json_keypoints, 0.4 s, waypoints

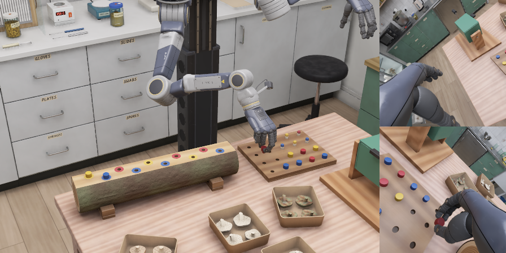R 577 -126 946, 0 0 -100, 99 13 0, 12, tips 15 33 125, 24 58 125, 6 60 125, -10 40 60, -21 40 54. L 459 320 1236, 0 0 -100, -100 0 0, 96, tips 15 12 123, 21 -106 124, 4 -106 125, -13 -107 122, -28 -104 102. Base. Camera 1801 -1053 1915, -76 40 -51, 47 88 -1
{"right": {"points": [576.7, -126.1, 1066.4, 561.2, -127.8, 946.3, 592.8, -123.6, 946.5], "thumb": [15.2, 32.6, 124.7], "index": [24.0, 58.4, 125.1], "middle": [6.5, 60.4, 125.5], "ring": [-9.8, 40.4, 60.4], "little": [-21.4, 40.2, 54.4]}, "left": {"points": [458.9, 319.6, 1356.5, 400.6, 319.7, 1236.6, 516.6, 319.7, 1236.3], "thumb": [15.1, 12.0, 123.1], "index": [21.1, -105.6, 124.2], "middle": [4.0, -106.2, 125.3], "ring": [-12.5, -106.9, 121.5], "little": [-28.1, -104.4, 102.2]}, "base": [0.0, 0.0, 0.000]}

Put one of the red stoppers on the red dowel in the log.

{"right": {"points": [567.1, -199.4, 1126.3, 556.7, -199.8, 1006.4, 576.7, -198.8, 1006.3], "thumb": [15.2, 40.2, 122.9], "index": [23.2, 56.1, 124.5], "middle": [6.3, 56.9, 124.3], "ring": [-9.7, 41.7, 59.1], "little": [-21.0, 40.0, 54.3]}, "left": {"points": [458.5, 319.2, 1356.7, 400.3, 319.3, 1236.8, 516.3, 319.4, 1236.6]}}
